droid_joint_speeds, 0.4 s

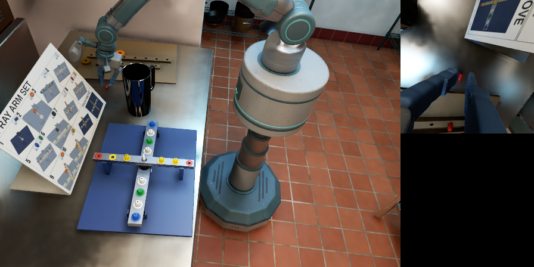R joints -10 60 78 -1 30 94, 725 125 941, 20 2 -98, 97 14 20, 20. Torso joints 342. Base. Camera 266 1017 1777, 2 -65 -76, -98 -15 10

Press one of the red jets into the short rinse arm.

[0.01, 0.03, 0.00, 0.04, -0.03, -0.04, 0.78, 0.000, 0.000, 0.000, 0.000]
